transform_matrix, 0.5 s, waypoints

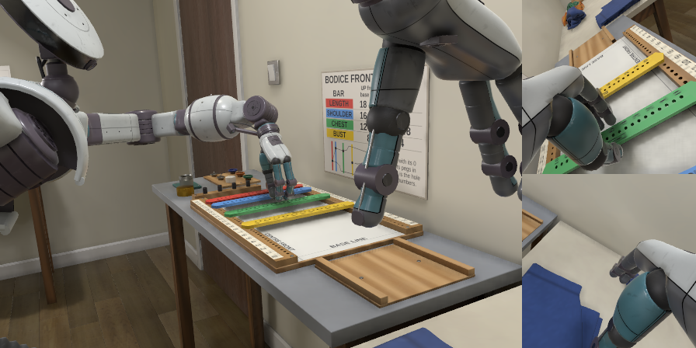R 480 -710 268, 0 0 -100, 100 0 0, 119, tips 21 -14 152, 30 130 154, 6 130 155. L 686 150 50, 0 -5 -100, -8 100 -5, 30, tips 21 -30 153, 29 -80 155, 6 -82 155. Camera 224 -984 363, 34 92 -20, 93 -36 -6
right matrix: 0.000 1.000 0.001 0.480 1.000 0.000 -0.001 -0.710 -0.001 0.001 -1.000 0.268; gripper: 0.119; thumb: 0.021 -0.014 0.152; index: 0.030 0.130 0.154; middle: 0.006 0.130 0.155
left matrix: -0.997 -0.079 -0.003 0.686 -0.078 0.996 -0.050 0.150 0.007 -0.050 -0.999 0.050; gripper: 0.030; thumb: 0.021 -0.030 0.153; index: 0.029 -0.080 0.155; middle: 0.006 -0.082 0.155

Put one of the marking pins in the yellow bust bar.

right matrix: 0.000 1.000 0.002 0.479 1.000 0.000 -0.001 -0.710 -0.001 0.002 -1.000 0.268
left matrix: -0.957 -0.290 0.000 0.649 -0.290 0.956 -0.035 0.244 0.010 -0.033 -0.999 0.076; gripper: 0.019; thumb: 0.021 -0.037 0.153; index: 0.030 -0.076 0.154; middle: 0.006 -0.077 0.154
